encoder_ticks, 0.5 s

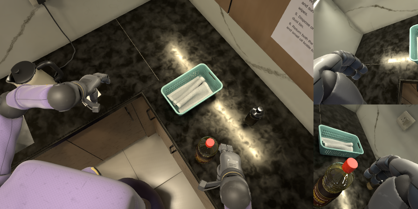R joints 6 72 48 128 84 -105 25, 351 -454 285, 0 1 -100, 100 0 0, 83, tips 17 -11 104, 26 92 107, 7 92 107. L joints 110 5 -61 91 65 -115 73, 477 -11 380, 0 0 -100, -100 1 0, 83, tips 17 11 104, 26 -92 107, 7 -92 107. Torso joints 330. Camera 203 -341 1108, 35 17 -92, 24 -97 -8
2112,2862,2593,3499,2999,853,2327,83,17,-11,104,26,92,107,7,92,107,3300,2106,1356,3082,2785,744,2883,83,17,11,104,26,-92,107,7,-92,107,330

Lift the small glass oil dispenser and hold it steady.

2069,2787,2649,3422,2936,903,2326,83,17,-11,104,26,92,107,7,92,107,3334,2193,1287,3137,2892,908,2775,83,17,11,104,26,-92,107,7,-92,107,331
